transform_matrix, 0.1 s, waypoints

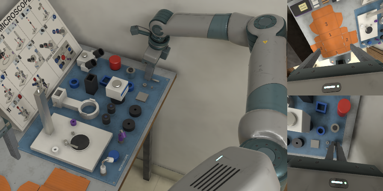R 591 -635 828, 17 3 -98, 18 -98 0, 10. L 588 32 1092, 0 0 -100, 0 -100 0, 128. Base. Camera 31 258 1969, 35 -54 -77, -84 -55 0
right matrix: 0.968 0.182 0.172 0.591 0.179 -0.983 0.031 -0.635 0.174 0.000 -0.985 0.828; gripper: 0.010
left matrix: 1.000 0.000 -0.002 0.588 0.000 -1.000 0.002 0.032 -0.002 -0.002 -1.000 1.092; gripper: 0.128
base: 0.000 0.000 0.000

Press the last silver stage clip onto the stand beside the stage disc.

right matrix: 0.970 0.177 0.169 0.591 0.174 -0.984 0.029 -0.635 0.171 0.001 -0.985 0.828; gripper: 0.000
left matrix: 1.000 0.000 -0.001 0.589 0.000 -1.000 0.002 0.032 -0.001 -0.002 -1.000 1.092
